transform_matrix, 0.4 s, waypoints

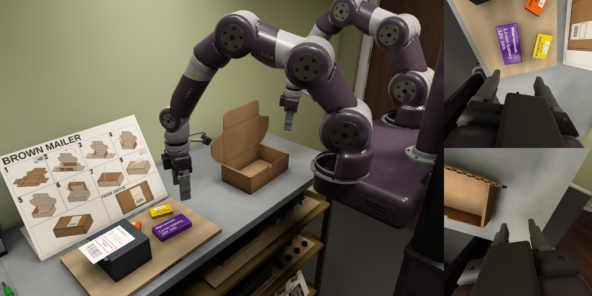R 482 -191 141, 7 4 -100, 53 -85 1, 44. L 438 375 133, 1 0 -100, 92 -38 1, 74. Base. Camera -253 846 682, 66 -60 -46, -69 -73 -3
right matrix: 0.844 0.531 0.074 0.482 0.529 -0.848 0.038 -0.191 0.083 0.007 -0.996 0.141; gripper: 0.044
left matrix: 0.384 0.923 0.009 0.438 0.923 -0.384 -0.004 0.375 0.000 0.010 -1.000 0.133; gripper: 0.074
base: 0.000 0.000 0.000

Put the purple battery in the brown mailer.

right matrix: 0.840 0.537 0.073 0.481 0.536 -0.844 0.038 -0.190 0.082 0.007 -0.997 0.141
left matrix: 0.078 0.997 -0.007 0.432 0.997 -0.078 -0.005 0.423 -0.006 -0.007 -1.000 0.101
